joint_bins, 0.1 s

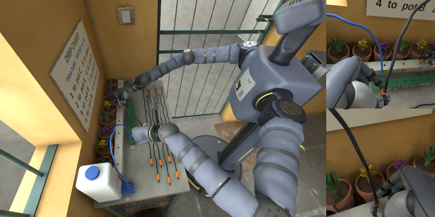R joints 73 12 -86 57 44 -36 95, 752 28 93, 19 60 -77, 95 -30 0, 8, tips 15 30 125, 15 62 125, 6 44 71, -10 40 65, -21 39 58. L joints 88 69 -96 114 67 -41 97, 561 219 183, 11 -70 -71, -90 -37 22, 1, tips 16 -35 124, 16 -58 126, 7 -45 62, -10 -43 56, -22 -42 51. Torso joints 660. Base. Camera 445 585 751, 5 -66 -75, -99 -14 6

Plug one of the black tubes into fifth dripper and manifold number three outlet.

132 135 125 134 140 131 120 26 128 128 128 128 127 128 128 128 128 128 128 128 128 128 129 129 114 129 124 122 113 149 0 128 128 128 128 128 128 128 128 128 128 128 128 128 128 128 128 128 128 128
